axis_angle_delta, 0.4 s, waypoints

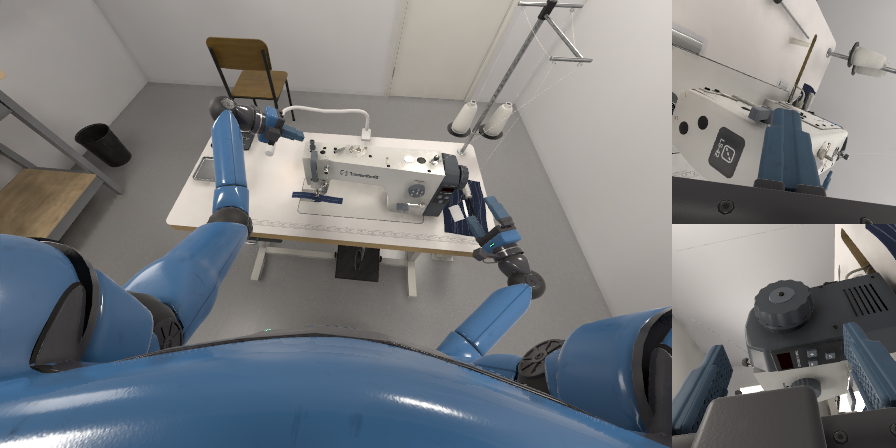R 524 -381 158, 95 30 0, 0 1 -100, 94. L 711 188 228, 32 -77 -55, 21 -51 84, 0. Camera 98 7 744, 50 5 -86, 10 -99 0

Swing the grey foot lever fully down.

right position: 0.0 0.0 0.0; rotation: 0.16 -0.97 0.15 0.8
left position: 0.7 -1.2 -0.6; rotation: 0.30 -0.78 0.54 0.5; gripper: 0.1
